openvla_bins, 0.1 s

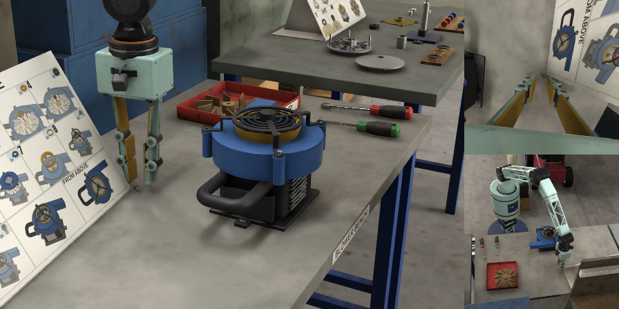R -178 31 1337, -1 92 40, -93 -15 33, 30. Base. Camera 603, 0 -92 -40

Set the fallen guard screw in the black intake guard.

128 130 129 128 128 128 44 128 128 128
